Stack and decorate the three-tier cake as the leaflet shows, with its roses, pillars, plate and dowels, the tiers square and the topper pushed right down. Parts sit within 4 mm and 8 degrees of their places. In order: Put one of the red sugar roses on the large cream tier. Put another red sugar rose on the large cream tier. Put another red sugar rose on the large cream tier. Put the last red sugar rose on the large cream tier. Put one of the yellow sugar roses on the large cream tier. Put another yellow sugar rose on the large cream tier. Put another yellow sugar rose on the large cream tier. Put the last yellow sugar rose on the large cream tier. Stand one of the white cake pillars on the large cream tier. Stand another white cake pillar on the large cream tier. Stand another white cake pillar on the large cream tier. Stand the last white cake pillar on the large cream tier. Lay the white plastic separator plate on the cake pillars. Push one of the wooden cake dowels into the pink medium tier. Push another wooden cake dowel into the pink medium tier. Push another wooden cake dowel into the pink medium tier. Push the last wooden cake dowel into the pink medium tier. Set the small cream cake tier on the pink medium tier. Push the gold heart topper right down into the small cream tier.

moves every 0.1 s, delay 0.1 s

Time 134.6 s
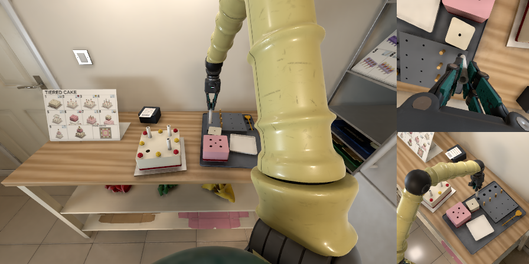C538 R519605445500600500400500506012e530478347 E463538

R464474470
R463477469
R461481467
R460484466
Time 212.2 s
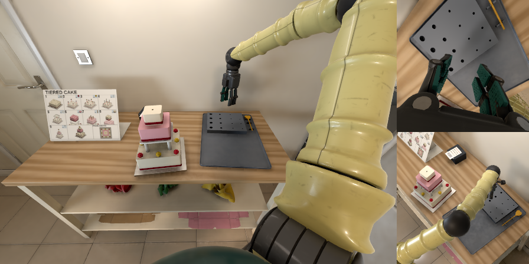C538 R547603455500600499556500417053e592497354 E463538

R530516519501482500500
R530517518501482500500
R529517519501481500500
R530518519501481499500
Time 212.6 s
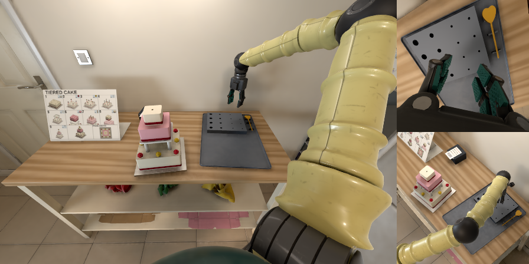C538 R560610464500600500577500436053e601508359 E463538

R529518519501482499500e515529510
R529519518500481500500
R530520519501481500500
R530522519501482500500
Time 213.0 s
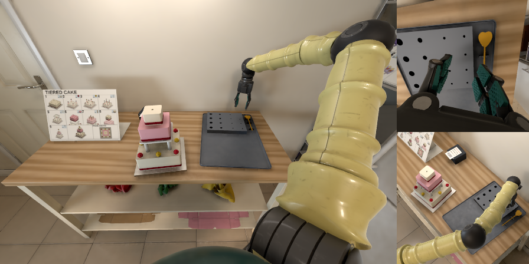C538 R574618472500600499592500461053e607521364 E463538

R528524518501482500500
R526526517501483499500
R518525511501487499500
R508520505501493499500
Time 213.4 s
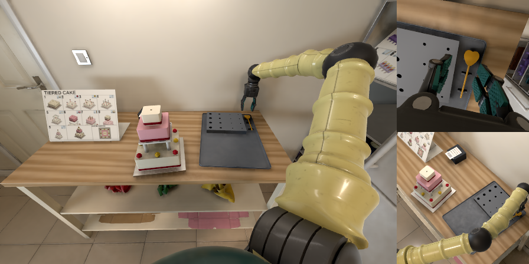C538 R586630480500600499599500488053e608533367 E463538

R501508499502497499500
R496498496
R493493494501500500500
hold
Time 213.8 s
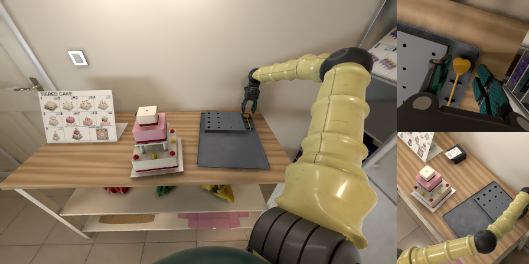C539 R585638479500600500600500495053e604535364 E463538

R493495495
R495498497
R497502498
R499505500
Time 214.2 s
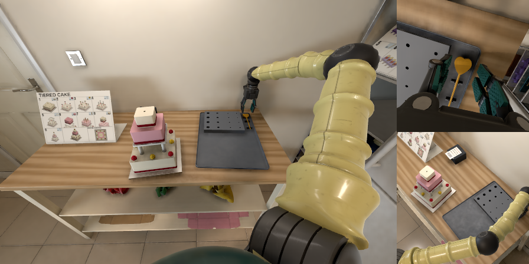C539 R583637477500600500600500495053e602533361 E463538

R500507501500501500500
hold
hold
hold
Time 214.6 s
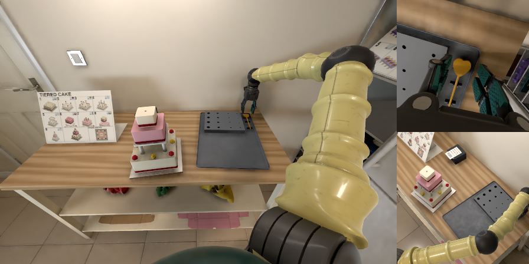C539 R584638478500600500600500494053e603534363 E463538

hold
hold
hold
R497502497
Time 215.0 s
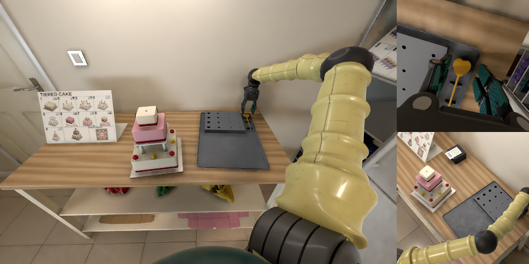C539 R585638479500600500600500494053e604535364 E463538

hold
hold
hold
R498506499
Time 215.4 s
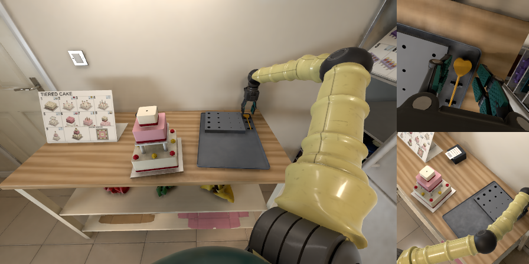C539 R585639479500600500600500494053e604535364 E463538

R498512499
R498514499
R498513499
R498510499
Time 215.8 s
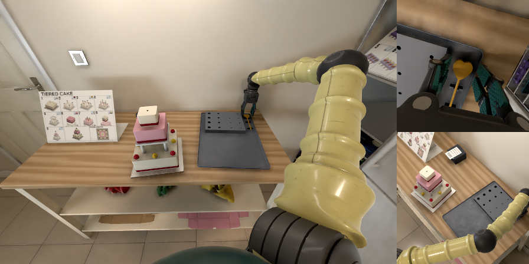C539 R586643480500600500600500494053e604537366 E463538

R499508499
R499505499
R499504498
hold
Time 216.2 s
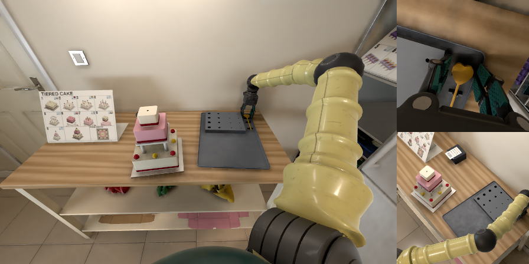C539 R586647480500600500600500494053e604539368 E463538

hold
R498499498500500500460
R498499498500500500460
R498499498500500499460
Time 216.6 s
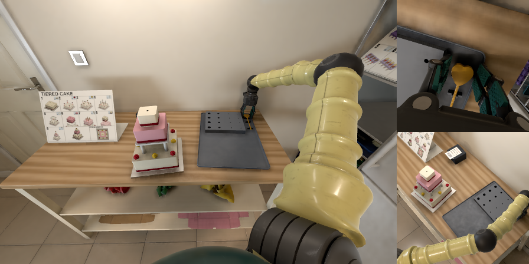C539 R586647480500600500600500494052e603539367 E463538

R498500498500500499461
R498498498
R498487498
R498475498
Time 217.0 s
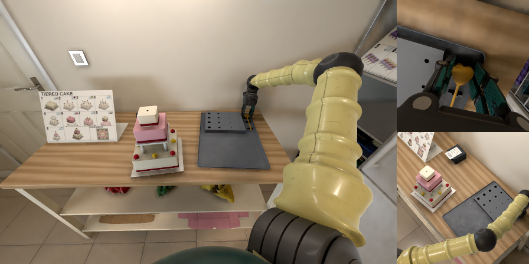C539 R586647480500600500600500494039e603539368 E463538

R497468498e502507502
R497469498e501508503
R498482497e498511506
R498493498e497515508
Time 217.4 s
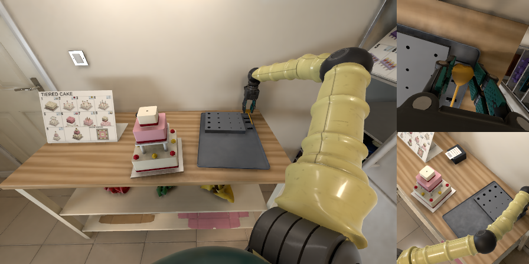C539 R586635480500600500600500493039e605535364 E463538

Re496517510
hold
hold
hold
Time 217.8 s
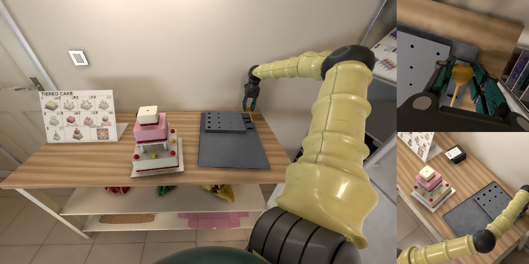C539 R586633480500600500600500493039e605534365 E463538

R498501498e504524508
R498501498500499500500e510531507
Re512534506
R499501499e510533505
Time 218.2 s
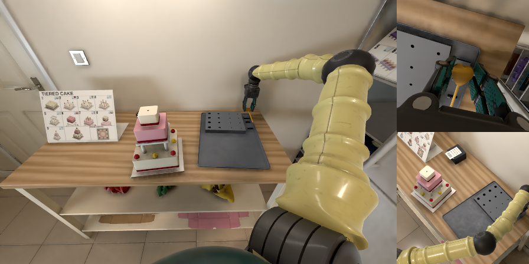C539 R586633481501600500600499494039e608538365 E463538

Re508530504
Re506528505
Re504526505
Re503525505
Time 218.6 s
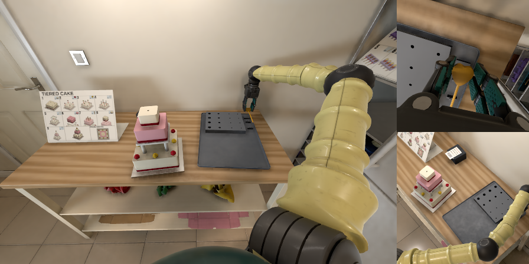C539 R586633481500600500600500494039e614548364 E463538

R498499497e502524505
Re500521506
Re498518506
R497499497e497518506
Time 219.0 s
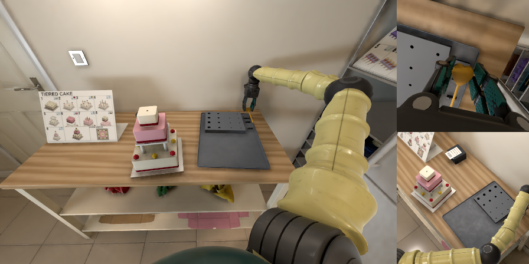C539 R586634480500600500600500494039e617556362 E463538

Re496518507
R494497493501500500500
R487493488503499500500
R479488482505499500500
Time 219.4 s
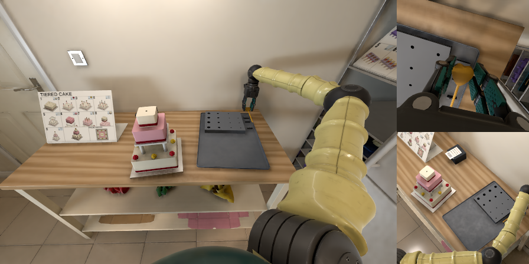C539 R584633479500600501600500494039e619562361 E463538

R473484476507499500500
R468481472509498500500
R464478469510498500500
R461477468510498500500
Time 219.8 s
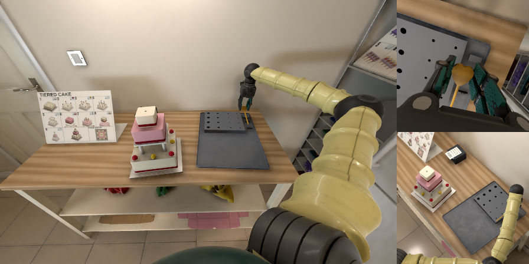C539 R573626470501599513600500495039e627569353 E463538

R460476468510498500500
R461476469511498500500
R462475470511498500500
R463476471511498500500
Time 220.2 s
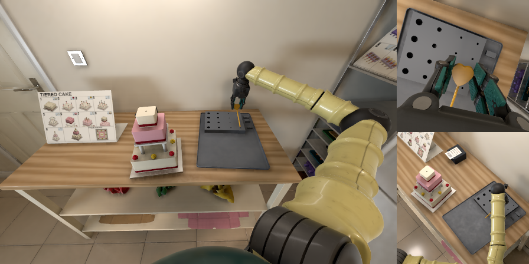C539 R557615457501595531600500498039e633577348 E463538

R464475471511498500500
R464475471511498500500
R465475472510498501500
R466475473511498501500
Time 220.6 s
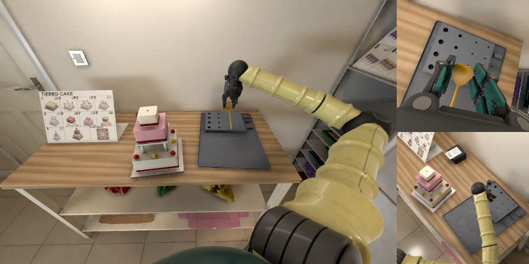C539 R543603445501588548600499500039e636578349 E463538

R467476473511498501500
R468476473511498501500
R469477474511499501500
R469477474511499501500
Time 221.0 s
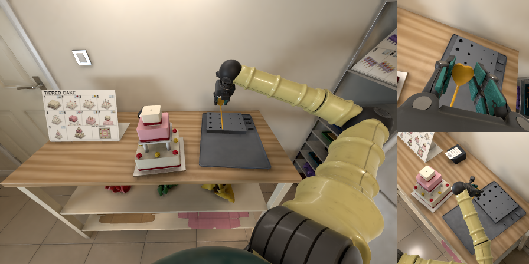C538 R531591435499578563600499503039e639574354 E463538

R470477474511498501500
R469476473511498501500e489476509
R465473471511498501500
R462473469511498501500
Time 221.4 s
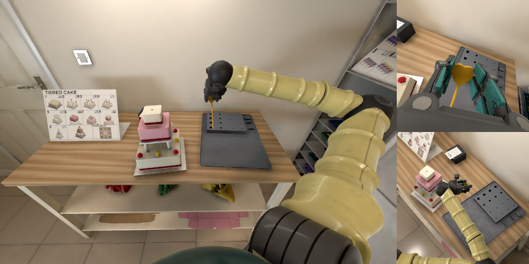C538 R517580423497566575600500505039e635564357 E463538

R462472468512498501500
R463472469512498500500
R465473470512498500500e470457509
R466475472511499501500e467458510
